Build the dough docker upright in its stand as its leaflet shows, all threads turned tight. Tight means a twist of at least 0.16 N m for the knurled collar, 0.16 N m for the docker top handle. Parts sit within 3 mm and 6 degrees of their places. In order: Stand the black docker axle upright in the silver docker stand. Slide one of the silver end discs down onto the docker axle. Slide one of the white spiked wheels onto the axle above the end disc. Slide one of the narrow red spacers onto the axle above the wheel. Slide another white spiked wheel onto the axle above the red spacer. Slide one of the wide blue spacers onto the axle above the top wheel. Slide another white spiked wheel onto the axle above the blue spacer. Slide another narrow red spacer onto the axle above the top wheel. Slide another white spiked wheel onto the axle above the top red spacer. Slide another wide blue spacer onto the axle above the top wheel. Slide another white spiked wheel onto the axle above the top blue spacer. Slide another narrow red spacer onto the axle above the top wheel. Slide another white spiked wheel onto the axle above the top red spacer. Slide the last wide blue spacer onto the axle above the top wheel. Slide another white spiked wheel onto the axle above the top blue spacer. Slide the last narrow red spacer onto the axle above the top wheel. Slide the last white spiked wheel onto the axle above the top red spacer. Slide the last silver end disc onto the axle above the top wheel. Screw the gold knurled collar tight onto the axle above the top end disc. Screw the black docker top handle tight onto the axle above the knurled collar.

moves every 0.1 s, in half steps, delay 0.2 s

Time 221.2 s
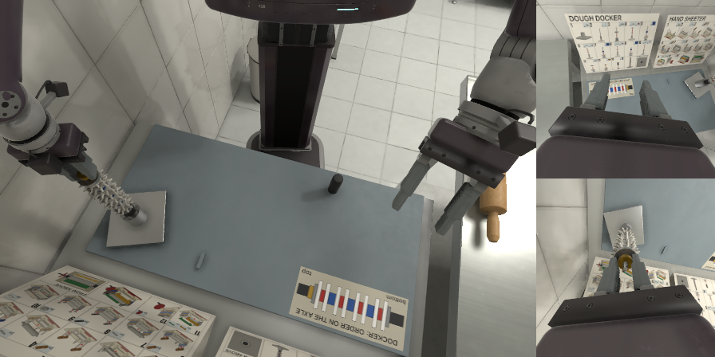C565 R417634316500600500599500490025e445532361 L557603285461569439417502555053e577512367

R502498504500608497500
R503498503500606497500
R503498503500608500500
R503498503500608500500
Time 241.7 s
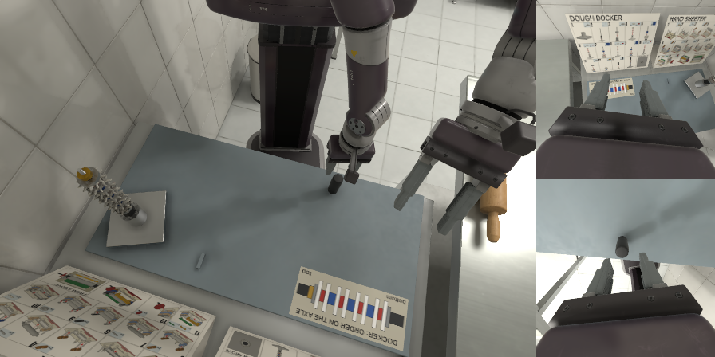C565 R553679341499600500400499496047e530561364 L558603285461569439417501555053e577512366

hold
hold
hold
hold
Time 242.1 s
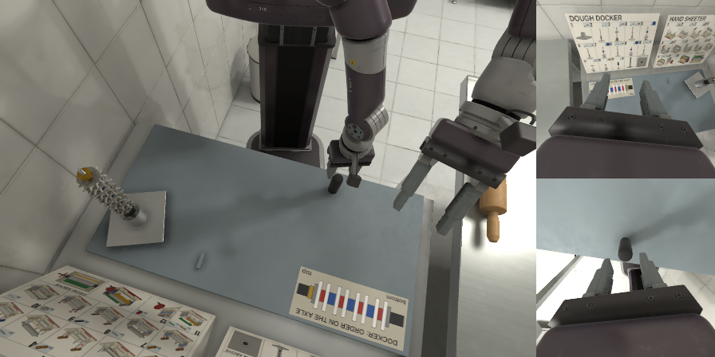C565 R554682341500600500400500494047e530563364 L558603285461569439417501555053e577512366

hold
R493498502
hold
hold
hold
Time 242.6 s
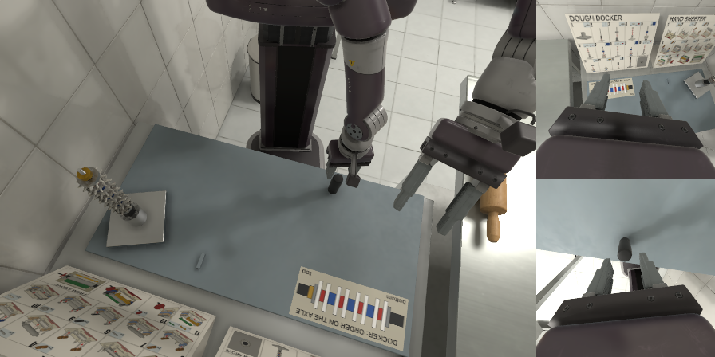C565 R553682341500600500400500494047e530562363 L558603285461569439417501555053e577512366

R497516500
R497534497
R498548499
R500556500
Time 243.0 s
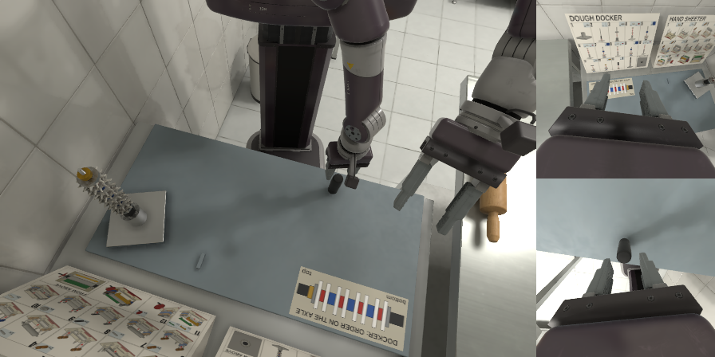C565 R553686341500600500400500494047e530566363 L558603285461569439417501555053e577512366

R499560502
R499556502
R497548503
R499536502
